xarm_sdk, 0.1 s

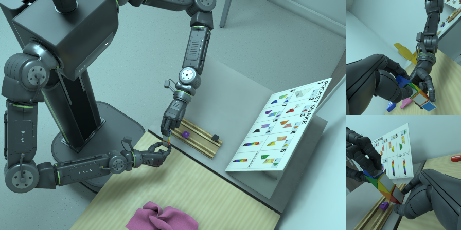R 451 -46 90, 0 89 -45, 99 5 10, 10, tips 13 24 104, 13 54 106, 5 38 53, -9 36 47, -18 35 43. L 437 -22 161, 17 -55 -82, -7 82 -57, 15, tips 12 -26 104, 19 -52 105, 5 -54 105, -9 -36 47, -18 -35 43. Base. Camera 700 -488 1292, -22 41 -88, 83 55 5
right.set_servo_cartesian([451.4, -46.0, 89.6, 167.4, -62.8, 104.2])
right.set_gripper_position(102)
right.move_thumb(12.6, 23.6, 103.9)
right.move_index(12.6, 54.1, 105.5)
right.move_middle(5.4, 37.7, 52.7)
right.move_ring(-8.7, 35.7, 46.7)
right.move_little(-18.3, 35.2, 43.0)
left.set_servo_cartesian([436.9, -22.3, 160.8, -145.0, 5.9, -171.0])
left.set_gripper_position(156)
left.move_thumb(11.9, -25.9, 104.0)
left.move_index(19.0, -52.1, 105.3)
left.move_middle(5.4, -54.5, 105.5)
left.move_ring(-8.5, -35.8, 46.9)
left.move_little(-18.3, -35.0, 42.5)
base.move(0.0, 0.0, 0.0)

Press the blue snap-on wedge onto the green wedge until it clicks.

right.set_servo_cartesian([451.4, -46.0, 89.8, 167.4, -62.8, 104.2])
right.set_gripper_position(0)
right.move_thumb(13.6, 37.5, 100.0)
right.move_index(14.8, 39.9, 100.6)
right.move_ring(-9.0, 35.1, 47.0)
right.move_little(-18.0, 35.2, 43.1)
left.set_servo_cartesian([436.8, -22.4, 160.7, -144.9, 5.9, -171.0])
left.set_gripper_position(182)
left.move_thumb(11.9, -24.4, 103.5)
left.move_index(18.6, -53.9, 105.3)
left.move_middle(5.3, -55.8, 104.9)
left.move_ring(-9.0, -35.3, 47.3)
left.move_little(-18.0, -35.0, 42.4)
base.move(0.1, 0.2, 0.0)
